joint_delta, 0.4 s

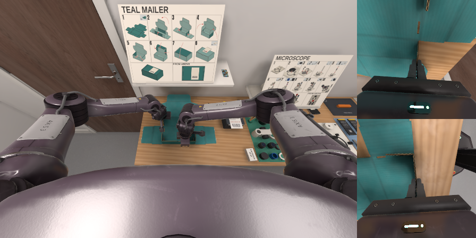R joints 69 18 -110 92 -64 -21 73, 370 -35 65, 1 0 -100, -100 0 -1, 2. L joints 68 26 -107 81 -44 -34 137, 541 102 63, 40 1 -92, 0 100 1, 2. Torso joints 858. Base. Head 0 60. Camera 123 1 772, 50 0 -87, 0 -100 0

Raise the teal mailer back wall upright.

R497498499494502504496498 L508542398622697340466498 B500500500 E500500
